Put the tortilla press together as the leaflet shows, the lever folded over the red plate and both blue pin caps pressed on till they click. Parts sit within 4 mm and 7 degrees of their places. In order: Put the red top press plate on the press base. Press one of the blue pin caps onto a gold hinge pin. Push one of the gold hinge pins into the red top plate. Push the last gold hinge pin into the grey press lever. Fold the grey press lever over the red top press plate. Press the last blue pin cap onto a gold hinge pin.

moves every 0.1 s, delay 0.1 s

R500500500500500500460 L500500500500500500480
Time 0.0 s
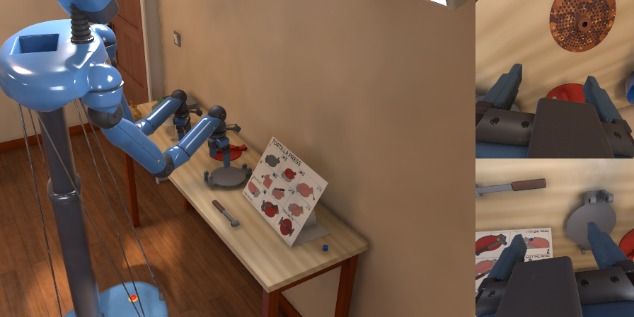C531 R488793738504600507442496581094e433762680 L443815829510599505519493598094e387775766

R500500500501503500460 L502500498500503500500
R502501499502509499460 L505500495500508500500
R504503498504518499500 L510501490501517500500
R506504498507527499461 L515501484502526499500
R508504497509533499500 L519502480502532499500
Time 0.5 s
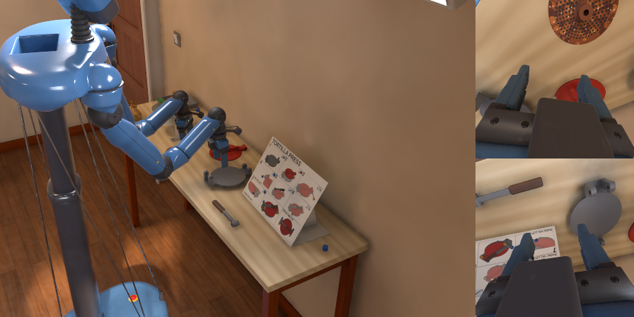C531 R489794738507599511460493591060e432763679 L446815826511599504537492592074e388775766

R509505497510536499500 L521502478502535499500
R509505497510537500500 L522502477502537498500
R508505497511537500500 L522502478502537498500
R508505498513536501500 L521503478503537498500
R508505498514536502500 L522502478503537497500
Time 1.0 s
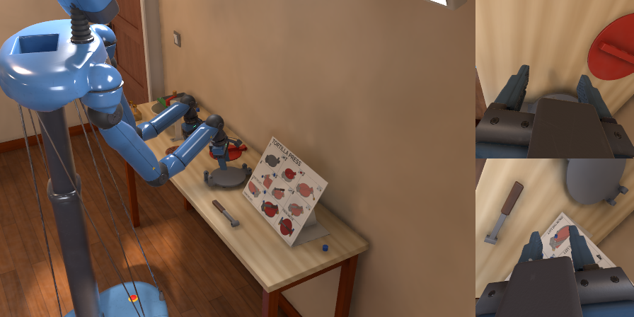C531 R494796737519596522526474593042e429767673 L458817814515599500587487548074e390775764

R509505497514536503500 L522502477503537497500
R509505496515535503500 L522502478503536497500
R509505497516535504500 L522502478503536497500
R509505497517535505500 L522502477504537496500
R509505497518534505500 L521502477504537496500
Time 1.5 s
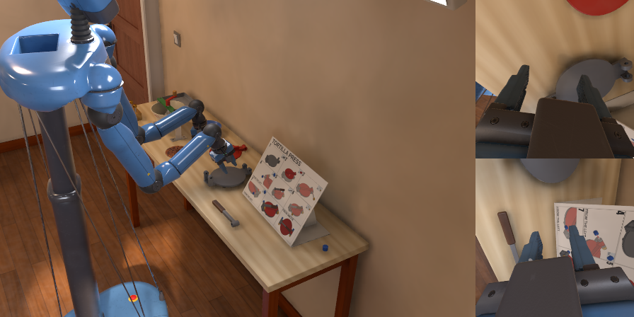C531 R499799735531590532578457546042e424771667 L471818802518598494596481479074e393774762

R508504497518533506500 L521502477504536496500
R508504497519532507500 L522502477504536495500
R508505497520532507500 L522502478504536495500
R509505496521532507500 L522502478504536495500
R509504496522531508500 L522502477504536494500
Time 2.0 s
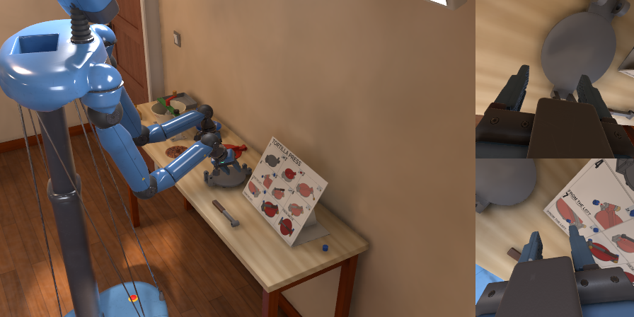C531 R504802734543581540590465475042e419774662 L483820789520597489558479421074e399773761

R508504497522529508500 L522502477504536493500
R507504497522527508500 L521502477504536493500
R506503497518522507500 L521501477504536493500
R505502498513515505500 L522502477504536493500
R503501499507508502500 L522502477505536493500
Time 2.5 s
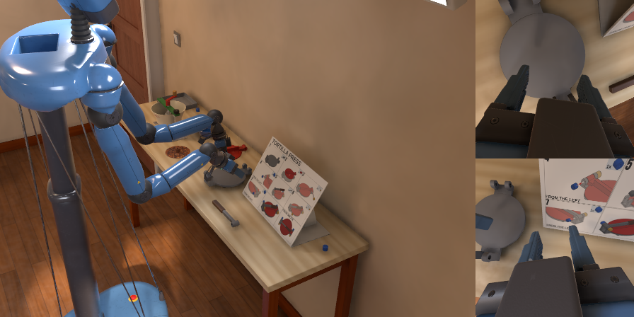C531 R508804732552572546569496427042e415775657 L495821777522596481491483402074e406771761

R501500500502503501500 L522502477505536492500
L521502478504535492500
R500499500500500500500 L520502479504532492500
L516501483503526493500
R499500500 L510500488502518495500
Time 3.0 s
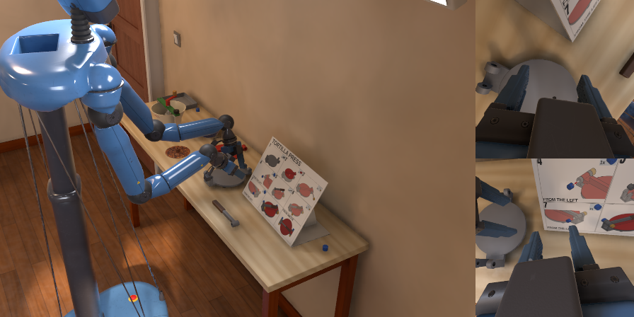C531 R508804732554571546565500424042e415775657 L507822765521594475432496427074e416766760

R499500500 L506499493501510497500
L502500498
hold
hold
L500501500
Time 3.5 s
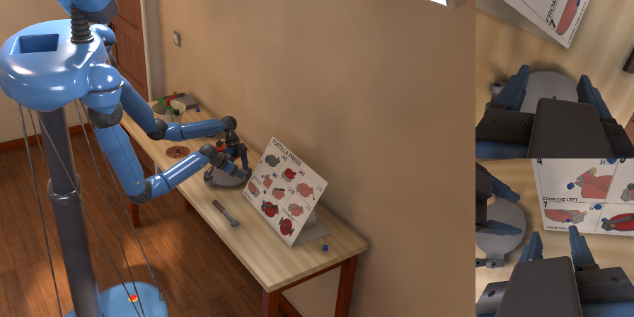C531 R508804732554571546565500424042e414776657 L509822762522594474423500436074e419764759

L501507499
L502515498
L504524496
L504529495
L504526495
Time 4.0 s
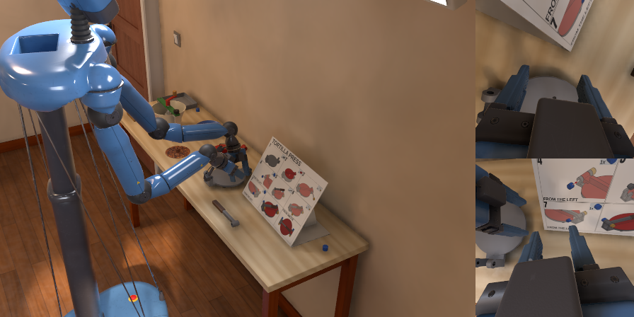C531 R508804732554571546565500424042e414776657 L510831761521594474423500436074e420763759

L503520496500499499500
L500513499
L495507502500500500500
L490502505
L486500508
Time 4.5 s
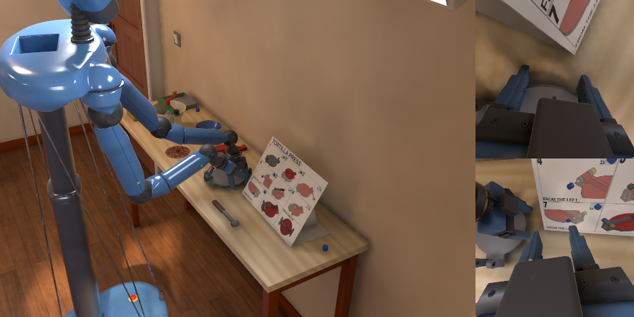C531 R508804732554571546565500424042e414776657 L510839761522594473423500436074e423762759

L480501513
L474502516
L469503519
L466504520
L465505521
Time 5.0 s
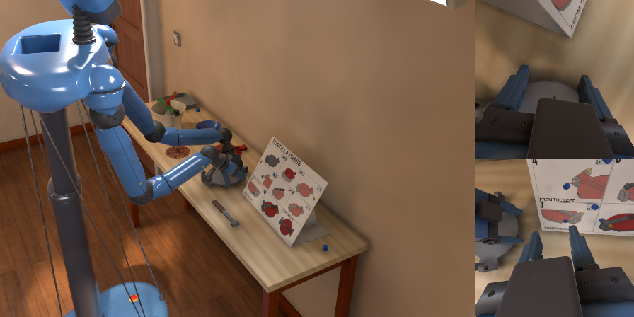C531 R510805731553571546565501424042e415776656 L505838764525593473421503438075e415767760

L465505521
L465507520
L465507520
L466507520
L465508521
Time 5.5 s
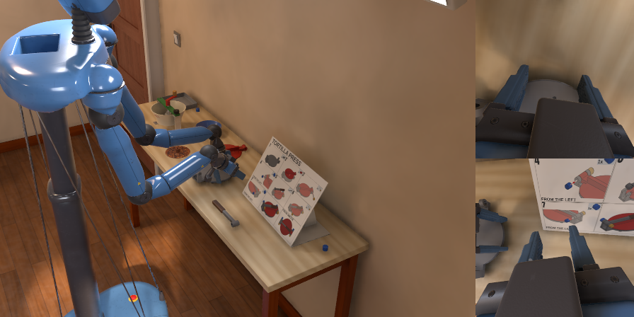C531 R509805731553571546565500424042e414776657 L493837771525593472421503438076e404771760

L464508521
L464508521
L468508519
L474508515
L483508509
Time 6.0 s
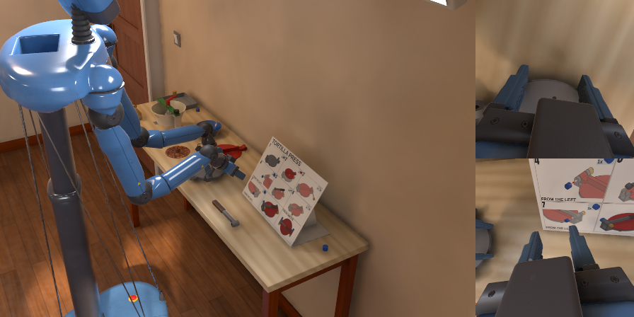C531 R509805731553571546565500424042e414776657 L484837778525593472421503438076e397774760

L493507503
L498507499
L501507497
L500506498
hold
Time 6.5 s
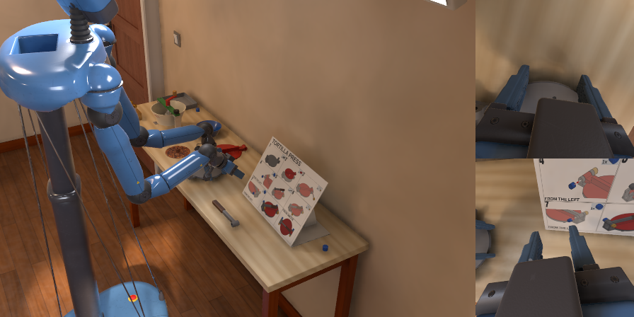C531 R508804733553571546565500424042e414776657 L483838778524594474423502437074e397774760

hold
hold
R501500492500502500500 L499494500
R502500482499504501500 L500485500500499500468
R504501467499507502500 L504473498499496499500
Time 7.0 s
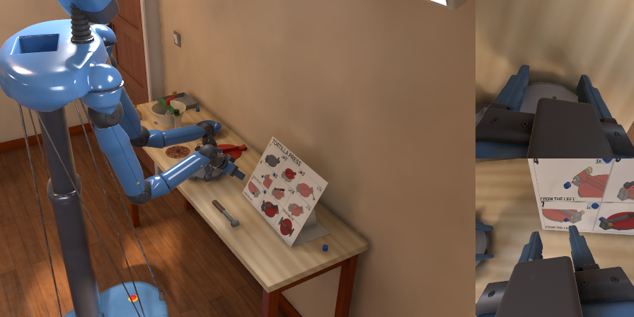C531 R509805730554571545564500423042e414776656 L484837777522594474423500436074e398774760

R506502454498510503500 L508463495498492498500
R507504444498513503500 L517454490498484496500
R508504440498514503500 L526449486497476494500
R508503439498514504500 L532447483495471492500
R508502439498514504500 L534446483495468491500
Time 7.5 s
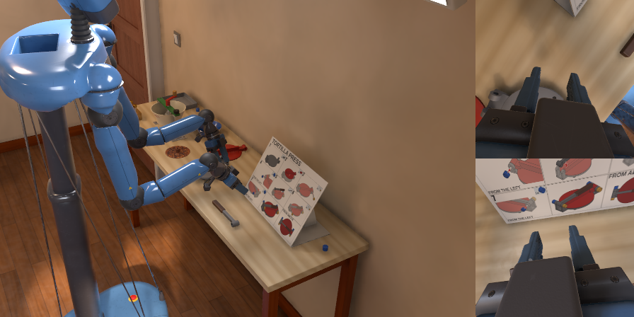C531 R513806702558576530546500411042e409777650 L493814773536591479446502416042e397774758

R508503439498514504500 L533447484495468491500
R508504439498514504500 L530452486495470491500
R507503443498514503500 L522465489496478493500
R506502449498512503500 L514477493498486496500
R505501462499509503500 L507488497499493498500
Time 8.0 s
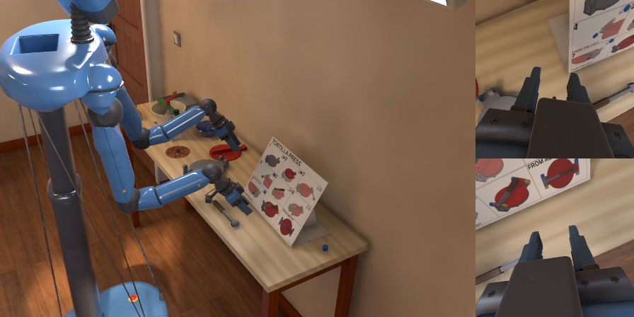C531 R517808670558580513522500402042e407778646 L508790765556583496494500400042e402773754

R503501476499506502500
R501500489
hold
hold
hold
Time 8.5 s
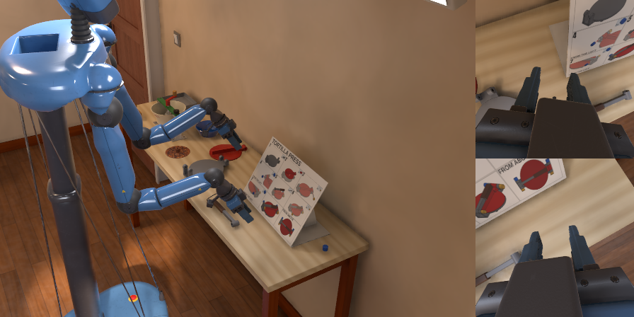C531 R518808661557582508515500401042e408778645 L509788765557582498498499400042e404772754

hold
B500503501
B500508502
B501514503
B501520505
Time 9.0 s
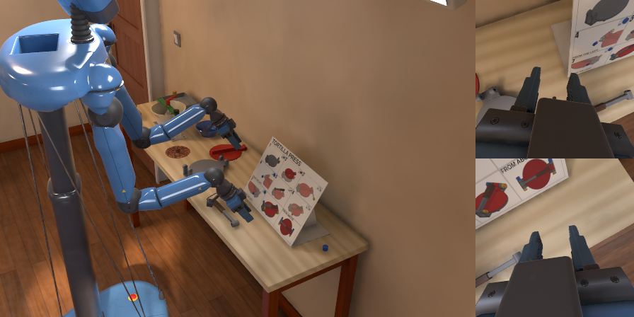C531 R518808663557582509515500401042e407778646 L508788767557582499498499400042e403772755

B501526507
B502531508
B502535509
R500500501 B502540511
B502545512
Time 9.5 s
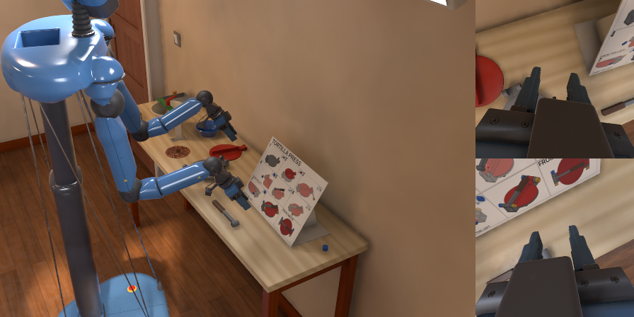C531 R516808684557582510518500402042e406778662 L503788788557582500501499400042e398772771

B502549513
B502552514
B502556515
B503559515
B503561516
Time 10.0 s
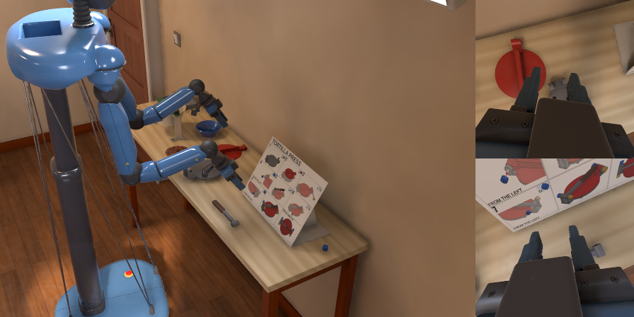C531 R510808720556582513523500403042e402778691 L491788823557582503507499400042e389772799

B503563517
B502565517
B502566517
B503566517
B503566517
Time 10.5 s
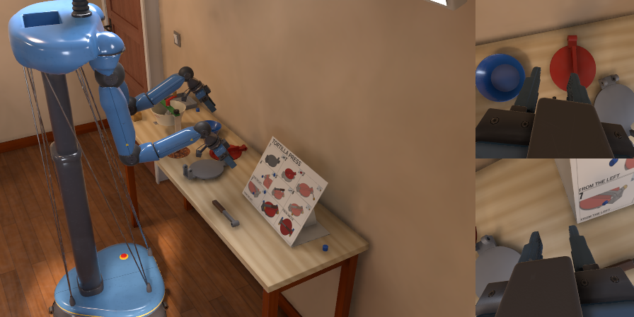C531 R500808764555582517529500404042e394778728 L475788866556582507513499401042e374772835

B502565517
B502564517
B503562516
B503560516
B503558515
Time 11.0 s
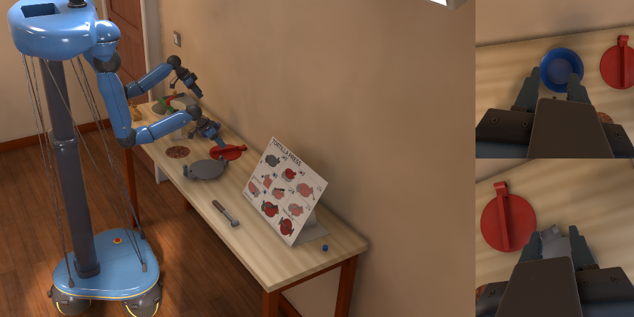C531 R487808807554582520535500406042e384778765 L456788907556582510519499402042e357772870

B502555514
B502551514
B502547513
B502543511
B502538510
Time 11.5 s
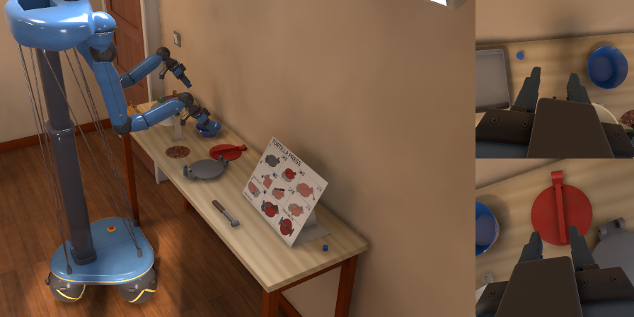C531 R475808842553582523540500408042e374778795 L438788940555582513524499403042e341772899

B502533509
B501528507
B501523506
B501517505
B501512503
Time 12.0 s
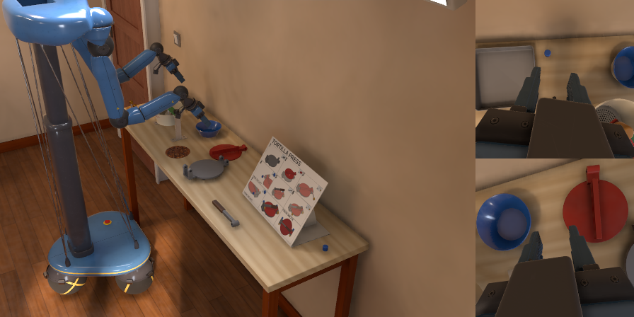C531 R468808861552582524543500410042e367778812 L428788958555582515527499404042e331772915

B500506501
hold
hold
hold
hold
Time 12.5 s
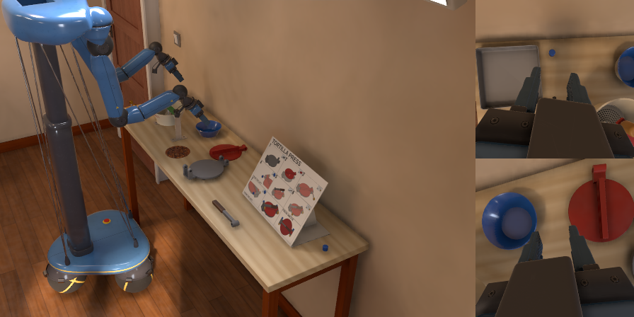C531 R467808863552582525543500410042e366778815 L427788960555582515528499404042e329772918

hold
R500500500 L500501501
R505504495500501501500 L503507501500498500500
R513509487499502502500 L507514502500496500500
R524516476498503503500 L512526504500494500500
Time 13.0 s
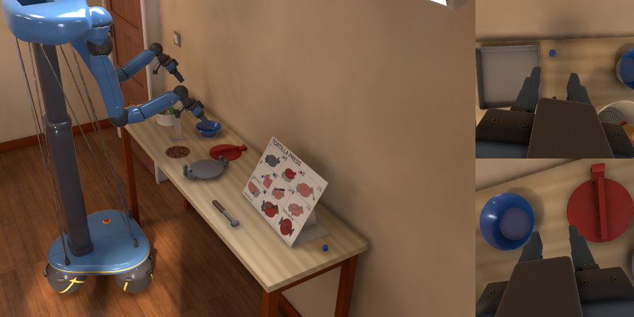C531 R468809862551582524543500409042e366778815 L428790960554582516530499405042e330772918

R532522468498504504500 L517538507500491500500
R536525465498505504500 L520546509500489500500
R535524466498505504500 L521549508500489500500
R526518473499504504500 L519548505501491500500
R516510483 L518542500502493499500
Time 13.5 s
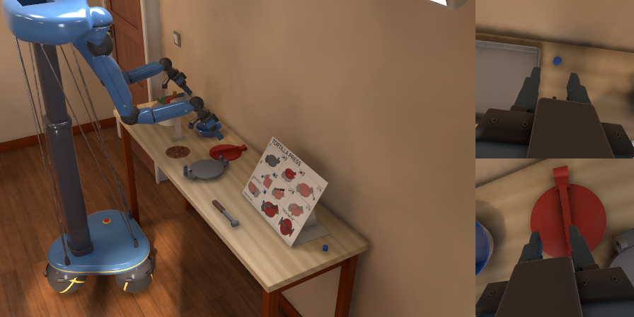C531 R486821845546587517535500406042e379775816 L438813964550583525546499411042e334771918

R507504492 L513530498501495499500
L508518497
L503508498
hold
hold
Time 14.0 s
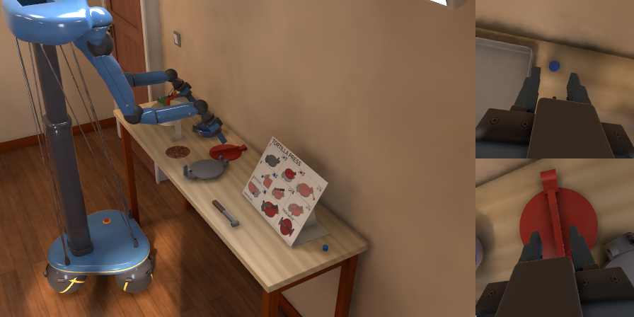C531 R489823842546587517534500406042e384774816 L443825964549582529551500414042e340768918

hold
R502506500 L503506501
R505513501 L506513502
R508521502499501501500 L509520504500499500500
R510526502 L511523506
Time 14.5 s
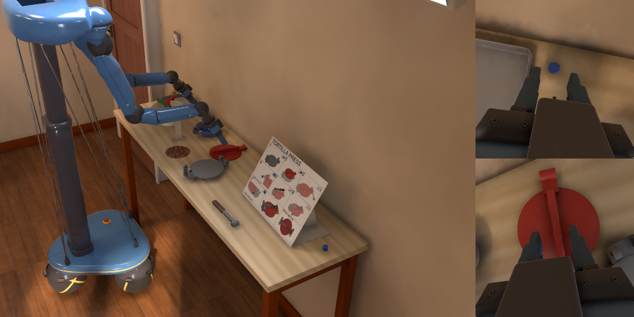C531 R490827842546587517534500406042e385773816 L445829964549582529551500414042e341767919

R510523502500500500500 L511522506
R508518502 L509517505
R506512502 L506511503
R503507501 L503506502
hold
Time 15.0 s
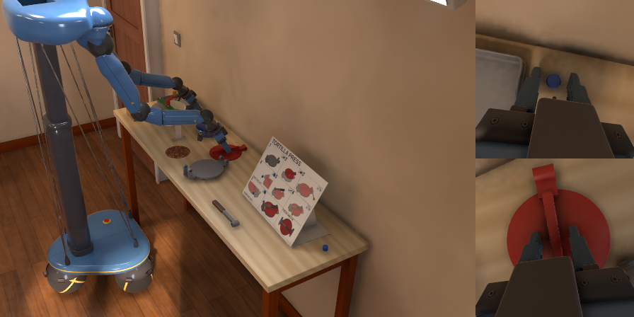C531 R495838843545588516534500406042e391771818 L450839967549582529552500414042e351760923

R499500500
R499500500500500500460 L499499500501500500460
R500500500500500500460 L500500500501500500460
R500500500500500500460 L500500499500500500460
R500500500500500500463 L500499500500500500465
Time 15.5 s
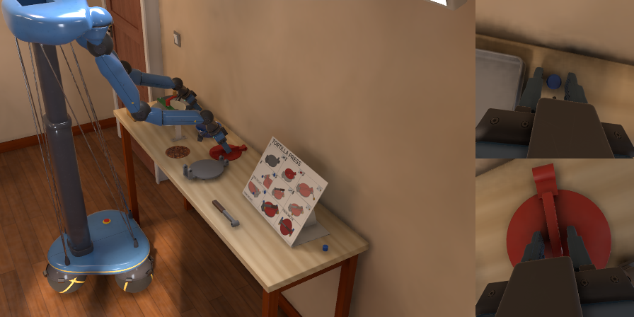C531 R495838843545588516534500406030e392771818 L450839967549582530552500414028e352760923

hold
L500500500
hold
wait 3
R500495500 L500495500
R500488500 L499489499499500501500
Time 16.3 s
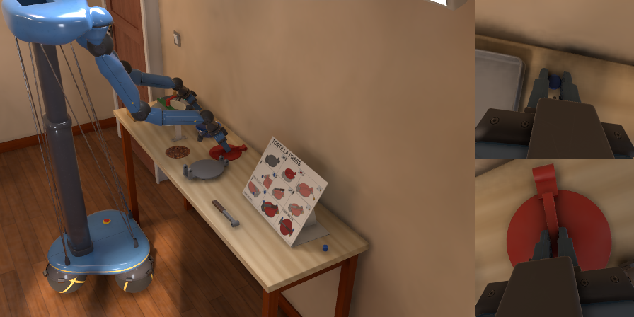C531 R495838844545588516534500406014e392771818 L450839967549582530552500414021e352760923

R500476499 L499479497497499502500
R501462497 L497468492494498503500
R499449491501498499500 L496458483488495505500
R496446483501496499500 L496454473483491508500
R492452474502494499500 L500454462480488509500
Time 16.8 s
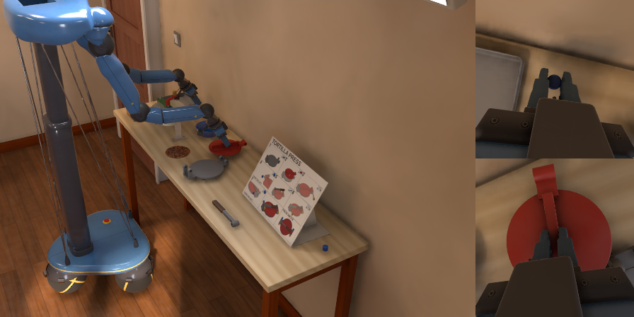C531 R494827841543589517535501406014e390772817 L450826963544587523555494417021e349762921

R487464466502493501500 L505458454480486508500
R481478459502493501500 L510466447481484507500
R476490456502493501500 L514473443482483505500
R472501455502493501500 L516481440483482502500
R472503456502493501500 L516487438484482500500
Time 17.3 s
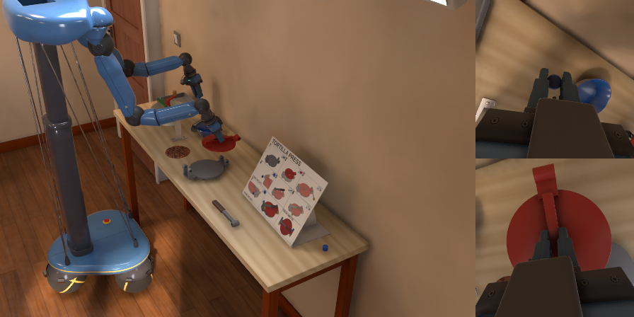C531 R485814822536590525547505412014e384774810 L454806938529596500577477440021e359756918

R473503456502493501500 L516493438486482498500
R476501459502494501500 L516497439487482497500
R483497469501496501500 L515501439487483496500
R489495480500497500500 L515504438487483495500
R495493490 L513506438486483494500
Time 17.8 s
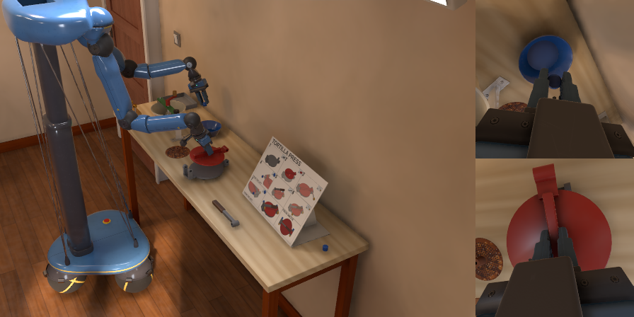C531 R473818800530590532557510418014e379775804 L464803904535593486590463478020e364753907

L511507439486484493500
R499493501501500500500 L509508439486485492500
L507508438486485492500
L505509438485485492500
L503509439485486492500
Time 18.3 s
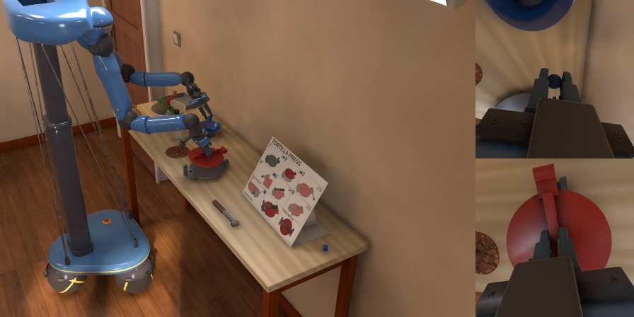C531 R472818798529590533558511419014e379775803 L471808870551583476586452516020e362754894

L500508442485487492500
L499507447486488492500
L498505461489491494500
R498495500500500499500 L498502476493495496500
L498500489497498498500
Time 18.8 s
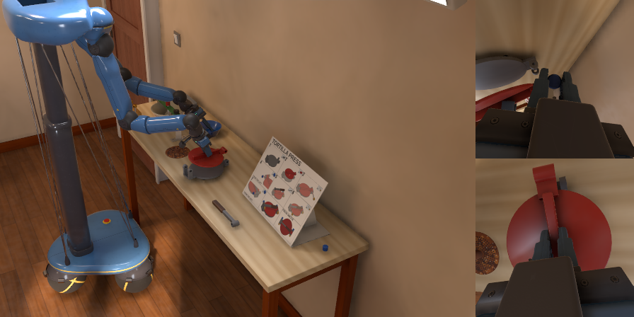C531 R472818798529590533558511419014e379775803 L473812840567568471572450548020e359754883

hold
hold
hold
hold
R498494500 L498498501
R497493500 L497498501
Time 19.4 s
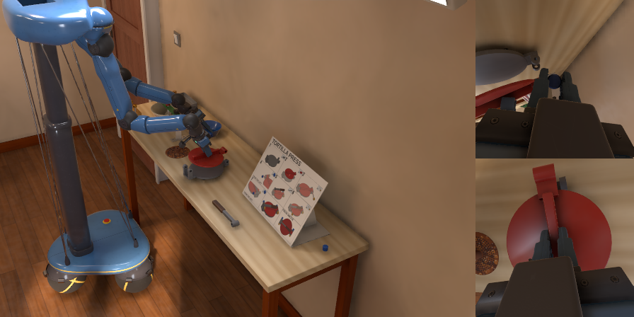C531 R472818798529590533558510419014e379775803 L473813837569566470570450551020e359753881

hold
L498498501
hold
hold
R499500500503500501500
R499506500505500503500
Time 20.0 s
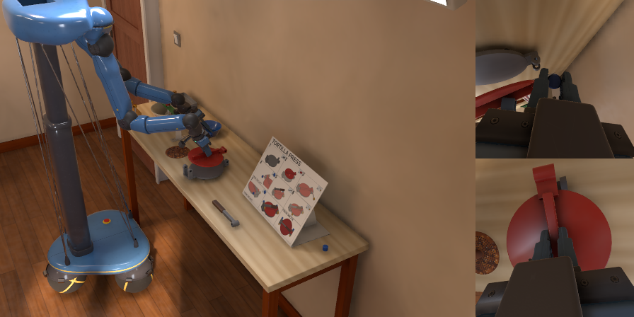C531 R472818798529590533558510419014e378775803 L472813837569566470570450551020e359754882

R498510499506500504500
R499510499506499504500
R499508498
R500503498
R499499498
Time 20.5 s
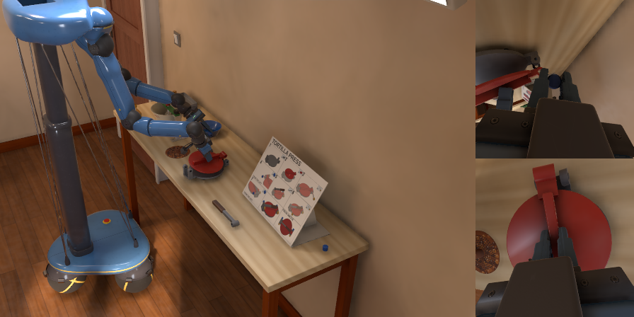C531 R472825798523588541558521421014e383774801 L473813837569566470570450551020e359754882

R499497498499500499500
R499498498498501497500
R498500500496501495500
R498501500495501494500
R498500500494501493500
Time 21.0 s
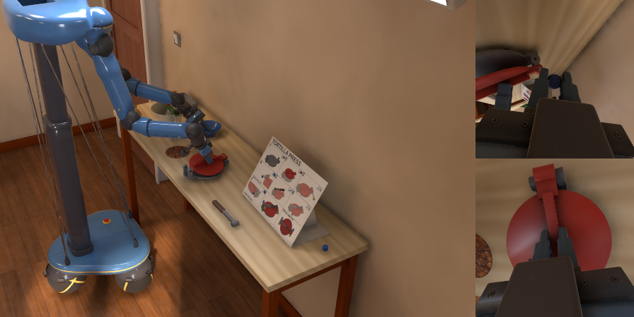C531 R472828797527589537558516420014e381774802 L472813837569566470570450551020e359754882

R497501500494501493500
R497501501495501494500
R498502501497500495500
R498502500
R497501500500500499500
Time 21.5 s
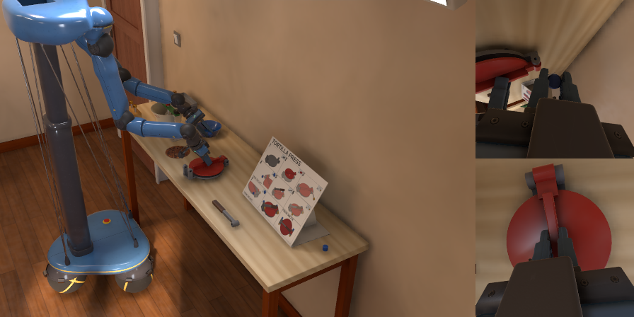C531 R472831798537588528559501419014e373776805 L472813837569566470570450551020e359754882

R498499500500500499500
hold
hold
hold
R498500501500500500518
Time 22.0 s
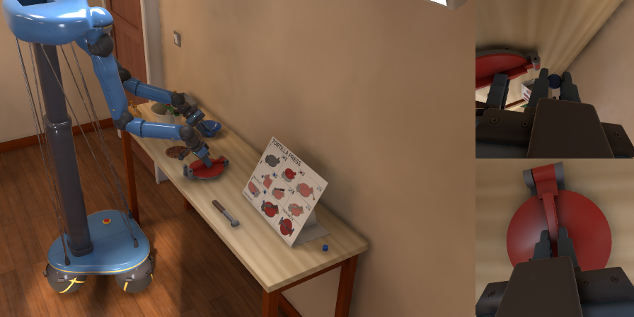C531 R472833798538588528559500419014e373777805 L472812837569566470570450551020e359754882

hold
hold
hold
R498501500 L500499502
R497496498 L499496508502501500500
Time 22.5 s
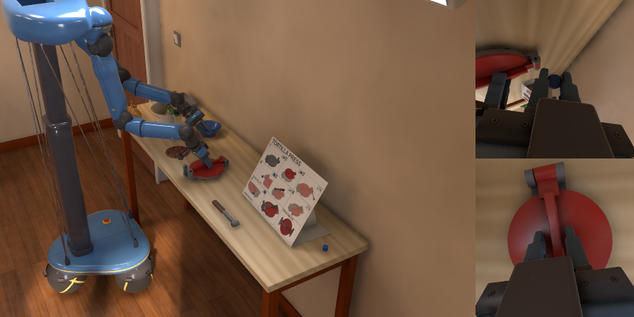C531 R472833798539588528559500419032e373777805 L472812837569566470570450551020e359754882

R494489497 L498492518505503501500
R489480499500499500500 L496485534509506502500
R484474505500497500508 L494479548512508502500
R480475521500494500500 L492477557514509502500
R476479537500490500500 L491477560515510501500
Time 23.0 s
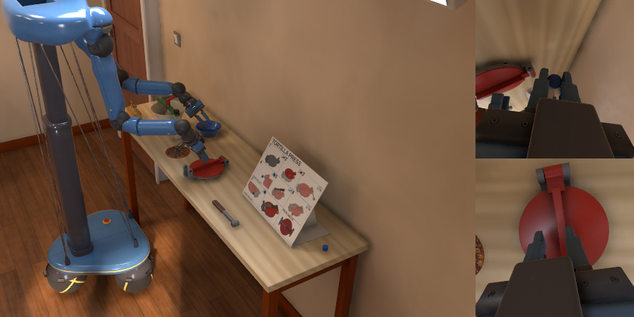C531 R466823799538588529561500421032e369777806 L470805854564572474576445535020e355759888

R472483548500488499500 L489478561516510501500
R468485553501486499500 L487480562516509502500
R464484553503485500500 L484481562515509502500
R462483552504485500500 L481483561515510502500
R459483550505485500500 L477486560516509502500
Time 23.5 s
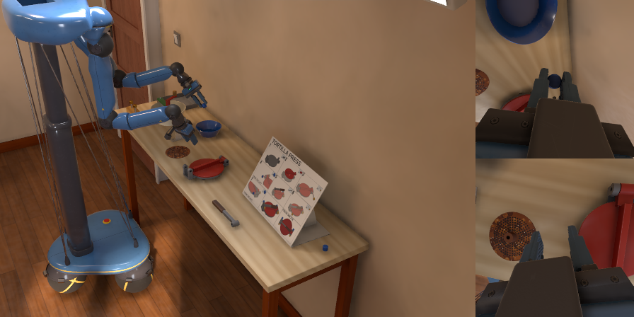C531 R449814826530587539579500438040e354778811 L462793888559579485581441504020e350764900

R456483548506484500500 L474489560516509501500
R454482546507484500500 L469493559516509501500
R452482545508484500500 L465495557516509502500
R451483543508485501500 L460499554516509503500
R450484542509485501500 L456502550516509503500
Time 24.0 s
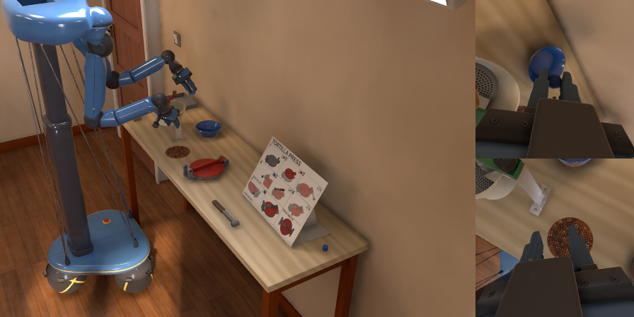C531 R424804851517581555593505463040e338777808 L445789920555583499580447473020e341769908

R448485542510485501500 L453506546516509503500
R448487542511485500500 L449508542516508503500
R449489543512485500500 L446511537515508503500
R449491544512486500500 L444514533515509504500
R451494546512487500500 L442516529515509505500
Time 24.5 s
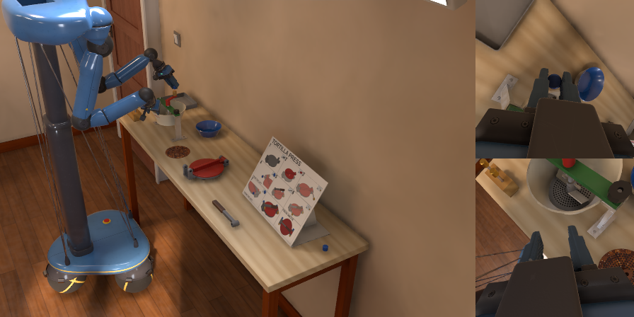C531 R395797874499570572599510492040e327772797 L418793942552584514576462447020e321776910

R454498548513487500500 L441517525515508505500
R458504551512488499500 L441519521515508505500
R462508553512489498500 L441520519515508506500
R468512555511490498500 L442519516514508506500
R474517556510492498500 L447518512512507505500
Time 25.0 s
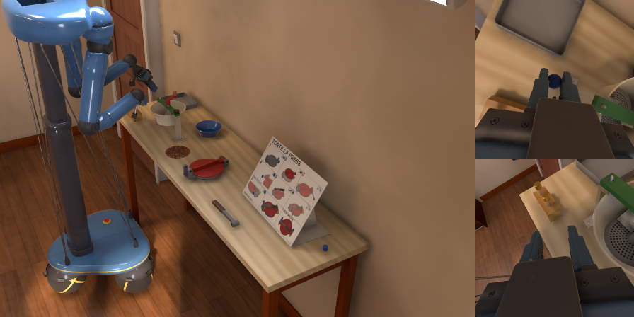C531 R372799901483553583598507516040e338772784 L385803954547583529568487428020e295778900

R481520555509493498500 L460514508509505504500
R487520550507494498500 L474509505506504503500
R493516538505496498500 L488505503
R497511525503498499500 L497502501
R499506512
